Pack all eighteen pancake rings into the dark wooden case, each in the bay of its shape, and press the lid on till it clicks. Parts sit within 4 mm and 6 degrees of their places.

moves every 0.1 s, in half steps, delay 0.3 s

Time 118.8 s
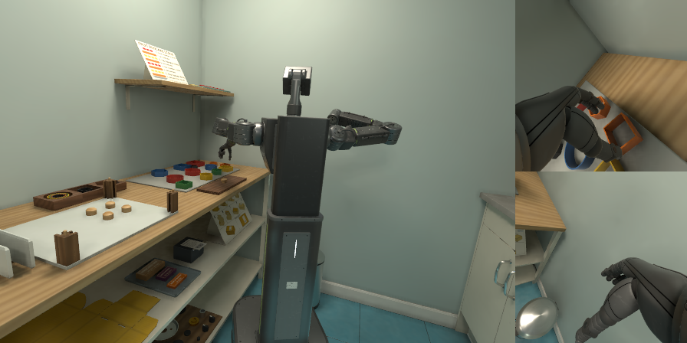C513 R600545655500600500488500599081t513490603i518589604m503590605r489590602l476588586e665517590 L451582715499600501581501442062t513498605i520424606m505423605r491466555l482467550e453525627

L501530497
L498522496
hold
hold
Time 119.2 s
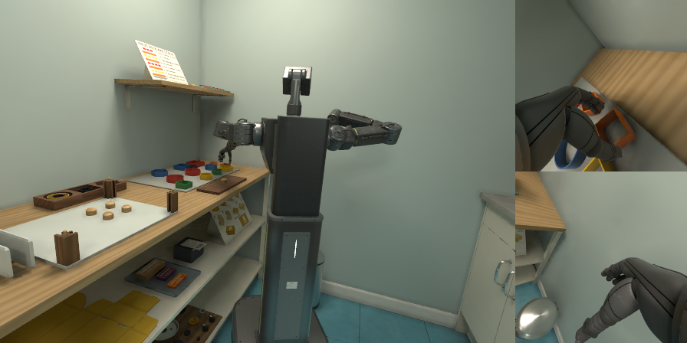C513 R600545655500600500488500599081t513490603i518589604m503590605r489590602l476588586e665517590 L451590715499600500582501443062t513498605i520424606m505423605r491466555l482467550e455530628

hold
hold
hold
hold
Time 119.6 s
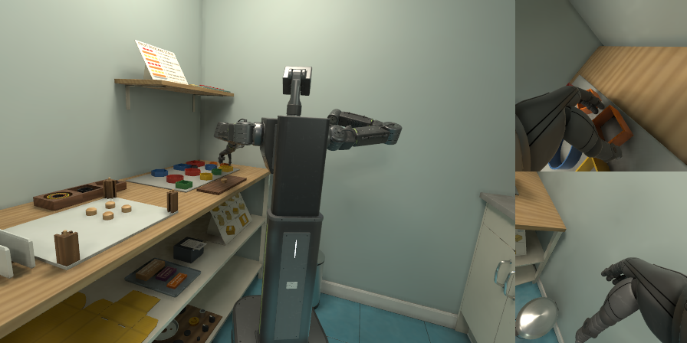C513 R600545655500600500488500599081t513490603i518589604m503590605r489590602l476588586e665517590 L451592715499600500582501443062t513498605i520424605m505423605r491466555l482467550e455531628

L501500497
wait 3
Lt500498500i500502500m500503500
Lt500496500i500504500m500505500
Lt500496500i500504500
Lt500496500i500504500m500505500
Lt500496500i500504500m500505500
Lt500496500i500504500m500505500
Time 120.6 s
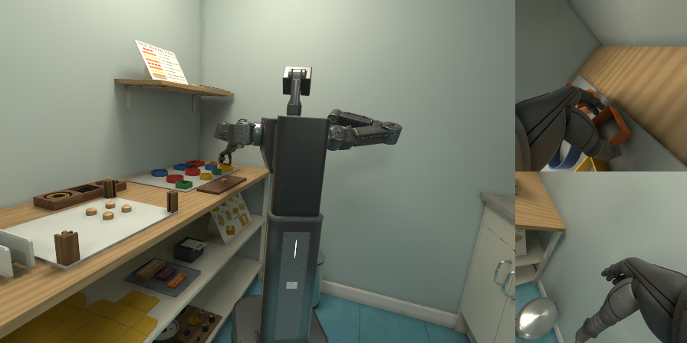C513 R600545655500600500488500599081t513490603i518589604m503590605r489590602l476588586e665517590 L451592715499600500582501443055t513495605i520427605m505427605r491466555l482467550e456531628

Lt500496500i500505500m500505500
Lt500501500i500505500m501500500
Lt499500500i501500500
Lt500494500i500501500m500502500
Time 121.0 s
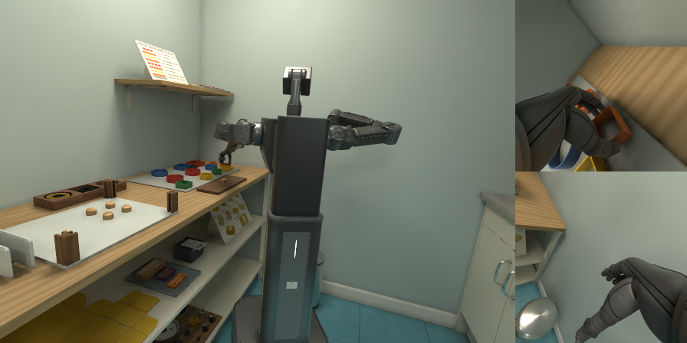C513 R600545655500600500488500599081t513490603i518589604m503590605r489590602l476588586e665517590 L451592715499600500582501443047t513492605i520432606m505432605r491466555l482467550e456531628

Lt500487499i500503499m500505499r500500498l500500498
Lt501485499i499506500m500507499l501500498
L500496496i499507499r500500497
L500484496t501486498i499508499m500509498l501499498
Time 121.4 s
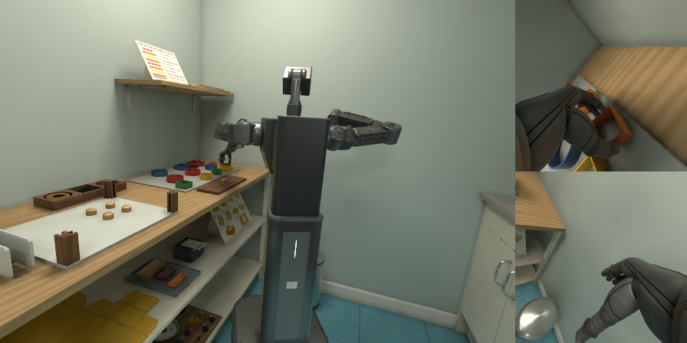C513 R600545655500600500488500599081t513490603i518589604m503590605r489590602l476588586e665517590 L451592715499600500582501443047t513491605i520432605m505432605r491466555l482467550e456531628

L498470496r500500498
L498450496r500500498l500500498
L498438496m499507499r500500498l500500498
L498434496
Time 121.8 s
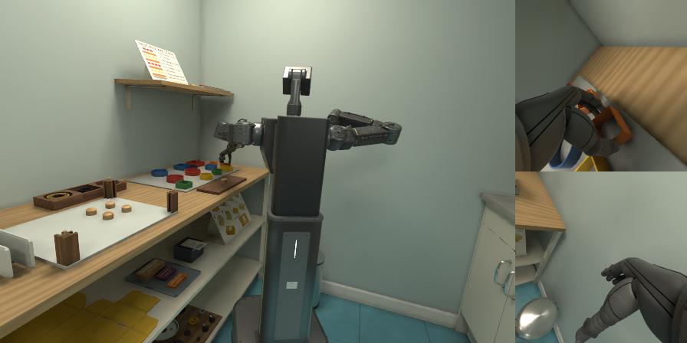C513 R600545655500600500488500599081t513490603i518589604m503590605r489590602l476588586e665517590 L451590715499600500582501443045t513491605i520433605m506433605r492466552l482466547e455530628

L499440498r500500498l500500498
L499458498
hold
Lr500499498l500499499
